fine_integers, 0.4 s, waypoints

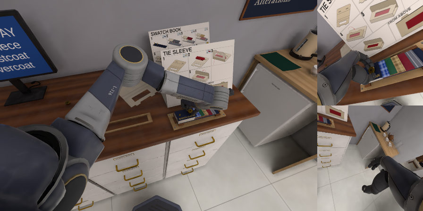R 251 -452 239, 0 0 -100, 99 -17 0, 63, tips 15 8 124, 24 85 125, 6 86 125, -10 40 66, -21 39 60. L 551 28 63, -1 0 -100, -69 -73 0, 18, tips 16 -31 124, 24 -63 125, 6 -64 125, -10 -40 59, -21 -40 53. Base. Head 21 50. Camera 106 26 604, 60 23 -77, 36 -93 0
25125,-45224,23869,-24029,-20224,64,6257,1483,796,12446,2384,8537,12523,614,8569,12531,-968,4020,6592,-2090,3889,5972,55122,2769,6313,-29189,11590,93,1786,1591,-3072,12382,2407,-6344,12502,645,-6371,12476,-970,-4030,5892,-2108,-3961,5346,0,0,0,3665,8741

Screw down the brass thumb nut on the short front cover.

25140,-45239,23869,-24031,-20227,90,6240,1478,750,12447,2382,8587,12522,658,8573,12530,-973,4010,6589,-2060,3894,5980,55016,2854,6224,-21509,22899,69,293,1600,-4625,11873,2283,-5616,12290,585,-5611,12183,-971,-4126,5701,-2112,-4070,5175,1,-1,4,3674,8725
